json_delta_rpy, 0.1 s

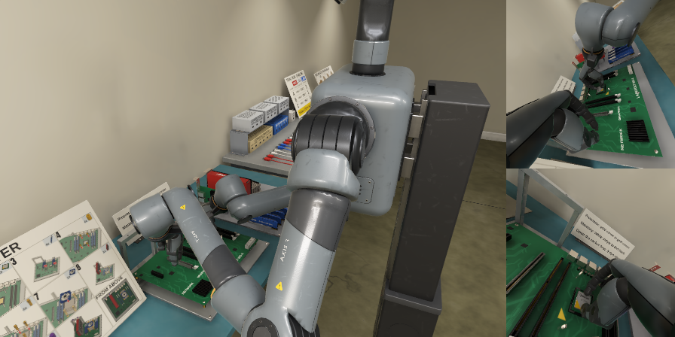R 476 -26 38, -1 0 -100, 97 -24 -1, 5, tips 17 30 122, 25 59 123, 6 45 64, -14 43 57. L 436 174 118, 1 0 -100, -46 89 -1, 0, tips 17 -37 123, 24 -56 125, 6 -44 75, -13 -40 67. Base. Camera -33 741 702, 37 -83 -43, -91 -41 0

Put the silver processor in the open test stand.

{"right": {"grip": 0.09, "thumb": {"thumb_x": 0.0, "thumb_y": -4.0, "thumb_z": 1.0}, "index": {"index_x": 1.0, "index_y": 5.0, "index_z": 1.0}, "middle": {"middle_x": 0.0, "middle_y": -1.0, "middle_z": 5.0}, "ring": {"ring_x": 0.0, "ring_y": 0.0, "ring_z": 3.0}}}
